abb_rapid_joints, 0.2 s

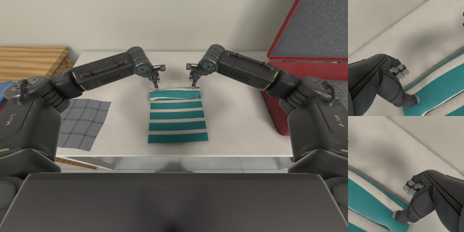R joints 73 36 -81 95 57 -68 63, 576 -91 828, -16 17 -97, 99 4 -16, 47, tips 12 10 105, 18 69 105, 3 69 105, -11 69 102, -23 71 92. L joints 74 36 -82 97 54 -70 71, 568 85 827, -15 -18 -97, -99 -4 16, 47, tips 13 -9 105, 18 -69 105, 3 -69 105, -11 -69 102, -23 -71 92. Torso joints 632. Base. Head 0 60. Camera 121 0 1285, 50 0 -87, 0 -100 0
T_ROB_R: MoveAbsJ [73.2,36.0,-80.8,94.5,57.1,-67.5,63.1], vmax, fine, tool0;
T_ROB_R: g_MoveTo 46.7;
T_ROB_R: Set_thumb [12.4,9.8,104.8];
T_ROB_R: Set_index [17.6,69.1,105.5];
T_ROB_R: Set_middle [3.3,69.1,105.4];
T_ROB_R: Set_ring [-10.7,69.2,102.1];
T_ROB_R: Set_little [-22.9,71.2,92.0];
T_ROB_L: MoveAbsJ [73.5,35.5,-82.0,97.2,54.0,-70.2,71.0], vmax, fine, tool0;
T_ROB_L: g_MoveTo 47.1;
T_ROB_L: Set_thumb [12.7,-9.2,104.6];
T_ROB_L: Set_index [17.8,-69.0,105.1];
T_ROB_L: Set_middle [3.3,-68.8,105.3];
T_ROB_L: Set_ring [-10.9,-69.4,102.4];
T_ROB_L: Set_little [-23.1,-71.2,91.7];
Set_torso [632.1];
Set_base [0.0,0.0,0.0];
Set_head [0.1,60.1];

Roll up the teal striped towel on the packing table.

T_ROB_R: MoveAbsJ [72.6,35.1,-80.9,92.2,57.4,-66.6,61.9], vmax, fine, tool0;
T_ROB_R: Set_thumb [12.4,9.9,104.9];
T_ROB_R: Set_index [17.7,68.2,105.5];
T_ROB_R: Set_middle [3.4,69.8,104.8];
T_ROB_R: Set_ring [-10.4,69.1,101.6];
T_ROB_R: Set_little [-22.8,71.3,92.0];
T_ROB_L: MoveAbsJ [73.0,34.6,-82.2,95.4,54.1,-69.5,70.4], vmax, fine, tool0;
T_ROB_L: g_MoveTo 46.5;
T_ROB_L: Set_thumb [12.7,-10.1,104.6];
T_ROB_L: Set_index [17.8,-69.6,105.4];
T_ROB_L: Set_ring [-10.9,-69.7,101.6];
T_ROB_L: Set_little [-22.8,-71.0,92.2];
Set_head [0.0,60.0];
